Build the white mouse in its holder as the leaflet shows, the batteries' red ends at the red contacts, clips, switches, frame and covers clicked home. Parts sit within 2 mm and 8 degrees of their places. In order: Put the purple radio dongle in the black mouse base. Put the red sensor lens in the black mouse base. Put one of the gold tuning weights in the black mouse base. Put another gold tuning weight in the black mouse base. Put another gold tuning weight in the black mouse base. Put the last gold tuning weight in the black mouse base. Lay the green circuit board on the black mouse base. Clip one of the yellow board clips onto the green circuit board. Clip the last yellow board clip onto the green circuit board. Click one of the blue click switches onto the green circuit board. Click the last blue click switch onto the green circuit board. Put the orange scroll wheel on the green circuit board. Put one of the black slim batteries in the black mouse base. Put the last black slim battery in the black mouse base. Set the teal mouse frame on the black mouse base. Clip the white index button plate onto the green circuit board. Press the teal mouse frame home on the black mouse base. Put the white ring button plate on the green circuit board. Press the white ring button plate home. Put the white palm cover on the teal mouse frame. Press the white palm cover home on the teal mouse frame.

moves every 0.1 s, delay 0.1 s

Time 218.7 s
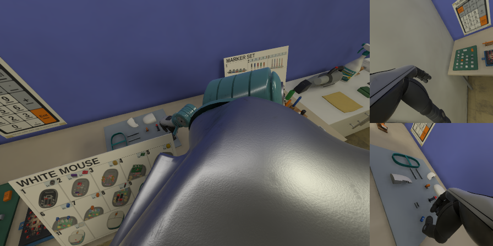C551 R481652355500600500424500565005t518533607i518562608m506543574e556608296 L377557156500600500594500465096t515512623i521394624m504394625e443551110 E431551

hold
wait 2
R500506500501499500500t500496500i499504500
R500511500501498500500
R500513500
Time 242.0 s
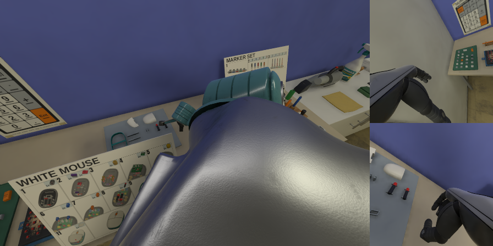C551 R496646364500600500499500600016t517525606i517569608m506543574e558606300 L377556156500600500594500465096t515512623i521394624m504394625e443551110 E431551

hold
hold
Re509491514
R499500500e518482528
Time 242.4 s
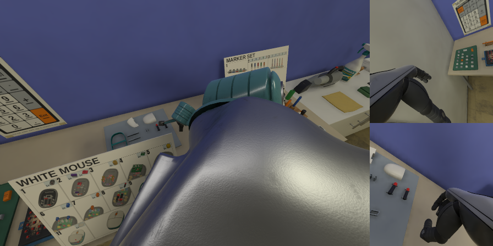C551 R496646364500600500499500600016t517525606i517569608m506543574e558606300 L377556156500600500594500465096t515512623i521394624m504394625e443551110 E431551

Re519477535
Re517476536
Re514474536
Re510472536
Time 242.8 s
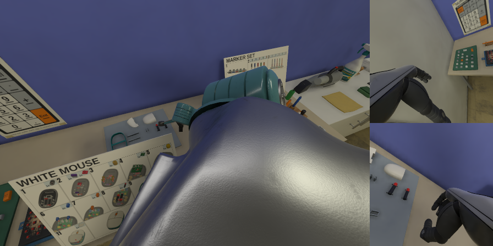C551 R496647364500600500499500600016t517525606i517569608m506543574e565597313 L377556156500600500594500465096t515512623i521394624m504394625e443551110 E431551

Re506471535
Re503471535
Re499470535
Re496469534
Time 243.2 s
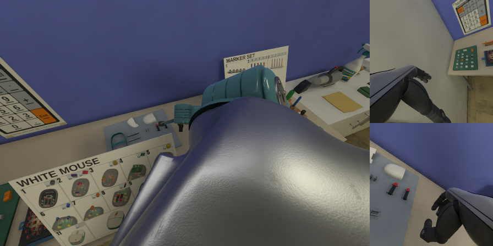C551 R496647364500600500499500600016t517525606i517569608m506543574e568585329 L377557156500600500594500465096t515512623i521394624m504394625e443551110 E431551

Re494473528
hold
hold
hold
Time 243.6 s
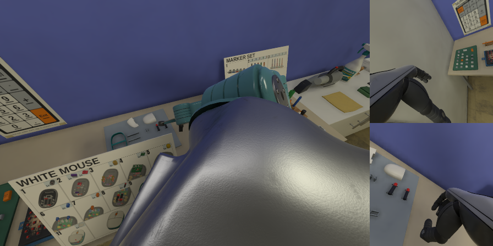C551 R496647364500600500499500600016t517525606i517569608m506543574e566575339 L377556156500600500594500465096t515512623i521394624m504394625e443551110 E431551

hold
R496501503500506500500
R492503505499513500500e485517500
R486504507497521501500e475526499
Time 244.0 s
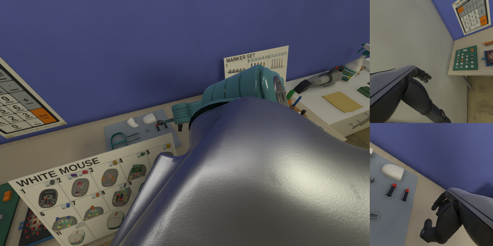C551 R495647365500600499505501600016t517525606i517569608m506543574e565577339 L377556156500600500594500465096t515512623i521394624m504394625e443551110 E431551

R482506509497527501500e466534496
R479507511497532501500e458537493
R477507511496535502500e452535492
R476506511496536503500
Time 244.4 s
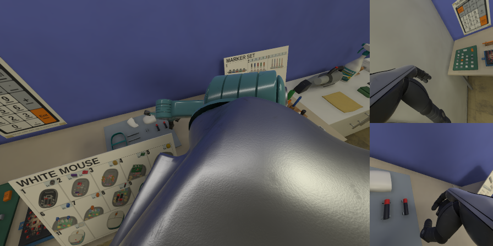C551 R487650369497600495545506589016t517525606i517569608m506543574e551590337 L377557156500600500594500465096t515512623i521394624m504394625e443551110 E431551

R476505511497535503500
R478504510498532502500
R482503508498527502500
R487502506499520502500
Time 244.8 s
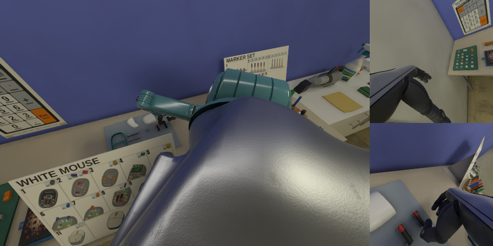C551 R477652373490599493582512556016t517525606i517569608m506543574e530600334 L377556156500600500594500465096t515512623i521394624m504394625e443551110 E431551

R491502504500514502500
R495501502500507501500
hold
hold
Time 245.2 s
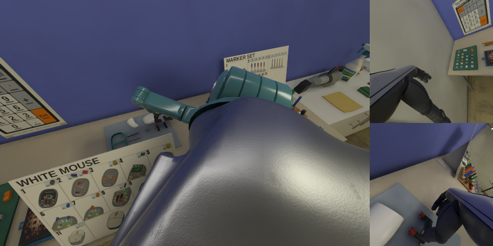C551 R473652374487599494590514540016t517525606i517569608m506543574e521602333 L377556156500600500594500465096t515512623i521394624m504394625e443551110 E431551

hold
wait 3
R501506501t501505500i501495500
R502511501
R502513501t500504500i500495500
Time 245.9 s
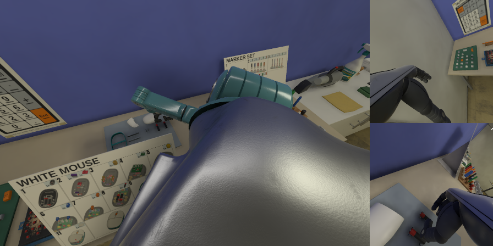C551 R473653374487599494590514541015t517526606i517568608m506543574e521602333 L377556156500600500594500465096t515512623i521394624m504394625e443551110 E431551

R501512500i500497500
R500511500t500501500
R499510500t500502500
R499506500t500500499i501497499m500500499
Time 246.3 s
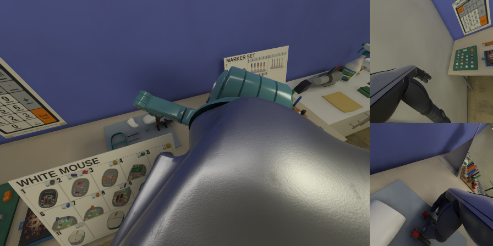C551 R474659375487599494590514541008t518530606i518563608m506543574e520603332 L377556156500600500594500465096t515512623i521394624m504394625e443551110 E431551

Rt500501500i500499500m501500500
Ri500498499m501500500
Ri500501500m500500501
hold
hold
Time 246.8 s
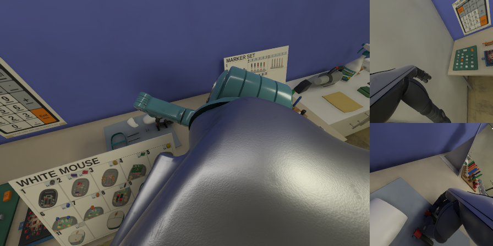C551 R474660375487599494590514541006t518532606i518562608m506543574e520603331 L377556156500600500594500465096t515512623i521394624m504394625e443551110 E431551

Rt500504500i500495500
Ri500495500
Rt500504500i500495500
Rt500501500i501495500
Rt500497500i501495500
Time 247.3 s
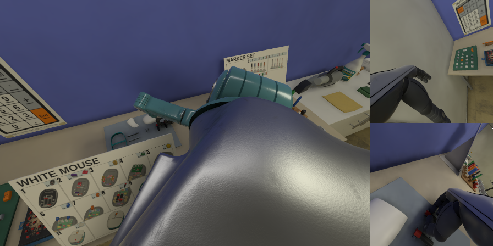C551 R474660375487599494590514541001t518535607i518558608m506543575e520603331 L377556156500600500594500465096t515512623i521394624m504394625e443551110 E431551

Ri500497500
Rt500501499i500499499m500500499
R500500500t500504498i500498498m500500497
Rt501506497i501496497
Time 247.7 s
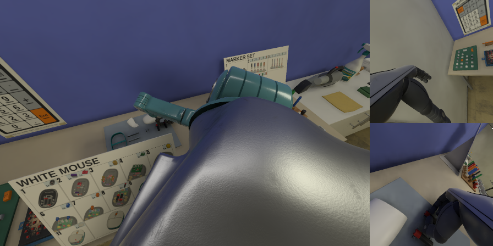C551 R474660375487599494590514541001t518534606i519555608m506543574e520603331 L377556156500600500594500465096t515512623i521394624m504394625e443551110 E431551

Rm500500497
Rt500506498i501494497m500500497
Rm500500497
Rm500500497
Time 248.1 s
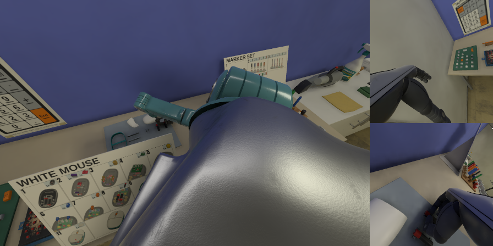C551 R474660375487599494590514541000t518534606i519555608m506544570e520603331 L377556156500600500594500465096t515512623i521394624m504394625e443551110 E431551

Rm500500497
hold
R500496500m500500497
R500488500e503496505
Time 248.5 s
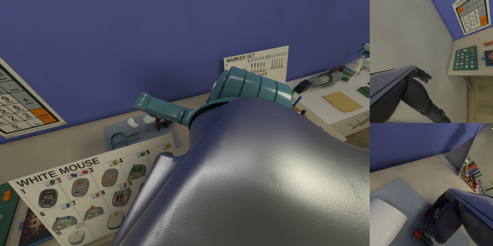C551 R474660375487599494590514541000t518534607i519555608m506544567e520603331 L377556156500600500594500465096t515512623i521394624m504394625e443551110 E431551

R501482499500498500500t501506497m500500497
R502480498500496500500
R507482494501491500500
R514487489502482500500m500501499
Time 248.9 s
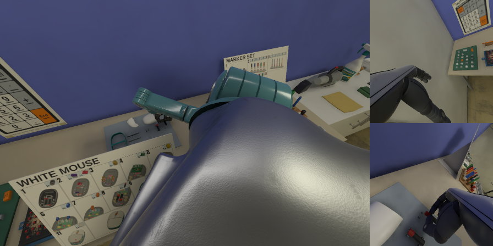C551 R474652374487599494588514545000t518534607i519555608m507544564e522602333 L377557156500600500594500465096t515512623i521394624m504394625e443551110 E431551

R521491483503472500500
R527492479503465500500
R530492476503462501500e566473504
R530492475503461501500e566462504
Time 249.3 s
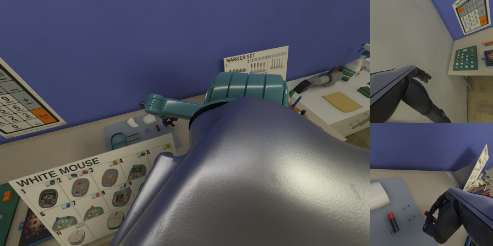C551 R484648366490599494561511579001t518534607i519555608m507545563e542598333 L377557156500600500594500465096t515512623i521394624m504394625e443551110 E431551

R529493475502461502500
R529493475501461502500e559457487
R529494474501461503500e557462472
R530495474501461503500e554466457
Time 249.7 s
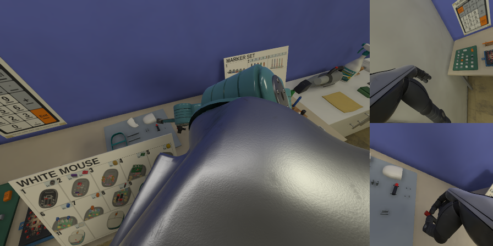C551 R497645355491599492506509599000t518534607i519555608m507545563e568581332 L377557156500600500594500465096t515512623i521394624m504394625e443551110 E431551

R529496477501464503500e547468452
R526498481501469503500e534475453
R522500483500472502500e523492445
R520500484500474502500e513505439
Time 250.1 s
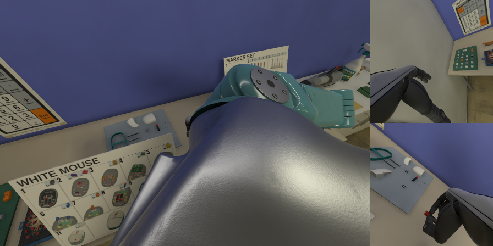C551 R508643346492599488457507590000t518534607i519555608m507545563e588568314 L377556156500600500594500465096t515512623i521394624m504394625e443551110 E431551

R520501484500474503500e506508443
R520502485500474503500e502505457
R520502485499474502500e500503469
R520503483499471502500e499502479
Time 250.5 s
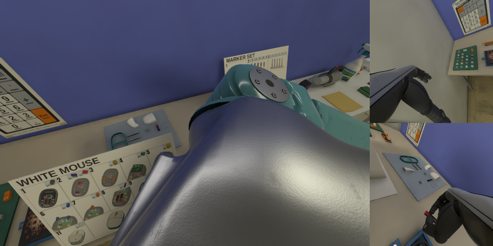C551 R517643340493599485427505568000t518534607i519555608m507545563e592570291 L377556156500600500594500465096t515512623i521394624m504394625e443551110 E431551

R521503481498469503500e499501487
R524504479498466503500e500499495
R527504477497462503500e500500502
R528504476497461502500e498504506
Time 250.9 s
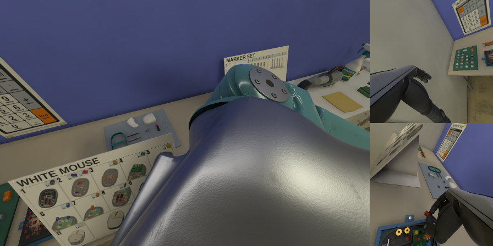C551 R528645331498598481404503527000t518534607i519555608m507545563e592570284 L377556156500600500594500465096t515512623i521394624m504394625e443551110 E431551

R527504477496461502500e496510505
R523508479496467501500e493515504
R517513485497475500500e492517503
R510517491498484499500e493515504
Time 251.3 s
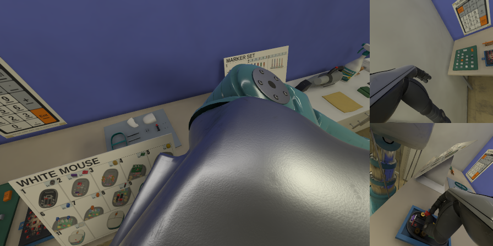C551 R538648322505597478403500477001t518534607i519555608m507545563e590574285 L377557156500600500594500465096t515512623i521394624m504394625e443551110 E431551

R504519496
R501514499
R500506500
hold
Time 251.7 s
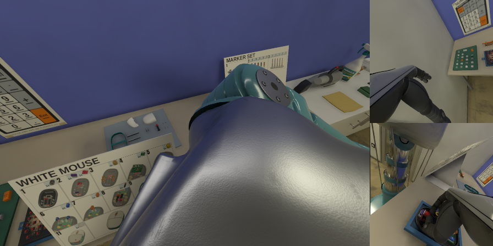C551 R540654320508597477405500468001t518534607i519555608m507545563e588578286 L377556156500600500594500465096t515512623i521394624m504394625e443551110 E431551

Rt500507496
hold
hold
hold
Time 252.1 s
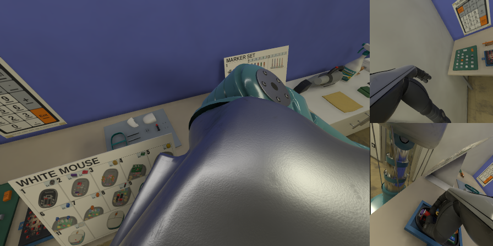C551 R540654320508597477405500468000t518534607i519555608m507545563e588578286 L377556156500600500594500465096t515512623i521394624m504394625e443551110 E431551

R500502500496497499500e495508506
R500503501492495498500e491514512
R499504501494497498500
R499505500
